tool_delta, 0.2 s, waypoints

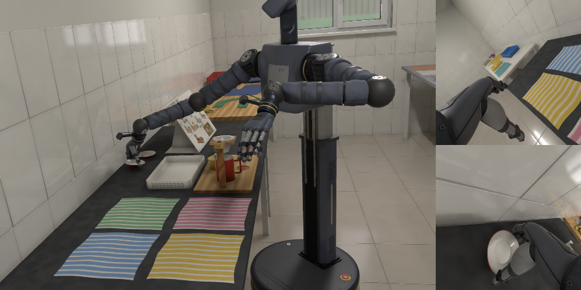R -468 667 1910, 0 100 0, -58 0 81, 96, tips 15 -11 123, 21 101 125, 4 101 126, -13 95 121, -28 95 107. L 64 423 1182, -14 97 -21, 52 26 82, 96, tips 15 12 123, 21 -104 125, 4 -106 126, -13 -106 122, -28 -104 102. Base. Camera 706, -3 31 95, 100 8 0

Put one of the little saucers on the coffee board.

R500500500500500500487t500510503i500492502m500499500r500498500l500500500 L500500500500500500499t500500500i500498500m500500500r500501500l500499499 B500500500
